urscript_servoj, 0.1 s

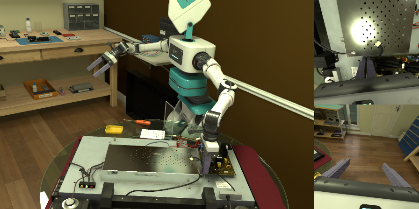R joints 70 41 -64 108 -145 72 55, 649 -156 266, 81 11 -57, 13 -99 0, 128. L joints 40 80 -36 41 -99 88 -59, 306 766 96, -1 0 -100, -28 -96 0, 5. Torso joints 306. Base. Camera 923 1664 888, -34 -84 -42, -94 35 6
servoj([1.2245, 0.7166, -1.1192, 1.8794, -2.5315, 1.2613, 0.9560]) # right
rq_move(0) # right
servoj([0.7053, 1.4027, -0.6253, 0.7096, -1.7267, 1.5364, -1.0328]) # left
rq_move(245) # left
set_torso([0.306])
set_base([0.000, 0.000, 0.0000])

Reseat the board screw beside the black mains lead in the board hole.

servoj([1.2245, 0.7136, -1.1207, 1.8772, -2.5335, 1.2618, 0.9564]) # right
servoj([0.7394, 1.4102, -0.6183, 0.7143, -1.7470, 1.5662, -1.0316]) # left
rq_move(255) # left
set_base([0.000, 0.000, -0.0002])
